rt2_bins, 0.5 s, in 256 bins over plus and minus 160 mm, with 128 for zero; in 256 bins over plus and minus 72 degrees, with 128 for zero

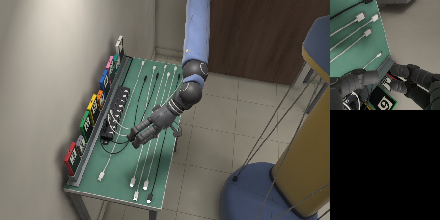R 717 -223 946, 79 6 -61, 57 31 76, 17, tips 0 -20 159, 15 19 160, -15 20 160. Base. Camera 896 324 1889, -28 -54 -79, -91 41 4

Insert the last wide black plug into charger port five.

0 120 163 126 82 143 175 226 128 128 128 128 128 128 128 128 128 128 128 128
